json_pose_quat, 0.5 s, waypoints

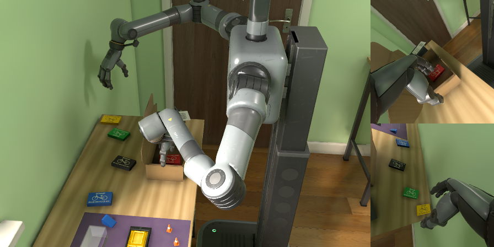R 598 -240 235, -15 -19 -97, 64 73 -24, 76, tips 17 1 124, 28 92 125, 6 95 125, -17 94 121. L 339 111 123, 1 0 -100, 11 99 0, 72, tips 17 -2 124, 28 -91 125, 6 -91 125, -17 -91 121. Base. Camera 162 1159 995, 8 -82 -57, -100 -10 0
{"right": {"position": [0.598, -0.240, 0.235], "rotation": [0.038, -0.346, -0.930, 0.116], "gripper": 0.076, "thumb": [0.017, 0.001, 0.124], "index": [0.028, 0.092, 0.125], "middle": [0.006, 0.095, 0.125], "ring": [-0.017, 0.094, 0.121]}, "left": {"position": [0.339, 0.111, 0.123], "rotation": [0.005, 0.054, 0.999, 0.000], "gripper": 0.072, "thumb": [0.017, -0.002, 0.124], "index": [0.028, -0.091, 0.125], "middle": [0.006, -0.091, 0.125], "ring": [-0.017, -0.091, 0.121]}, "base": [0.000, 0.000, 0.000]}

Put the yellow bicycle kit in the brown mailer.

{"right": {"position": [0.642, -0.250, 0.102], "rotation": [-0.043, -0.086, -0.995, 0.032], "thumb": [0.017, 0.000, 0.124], "index": [0.028, 0.093, 0.125], "middle": [0.006, 0.093, 0.125], "ring": [-0.017, 0.093, 0.121]}, "left": {"position": [0.367, 0.241, 0.120], "rotation": [0.008, 0.156, 0.988, 0.002], "gripper": 0.075, "thumb": [0.017, -0.001, 0.124], "index": [0.027, -0.092, 0.125], "middle": [0.006, -0.093, 0.125], "ring": [-0.017, -0.092, 0.121]}}
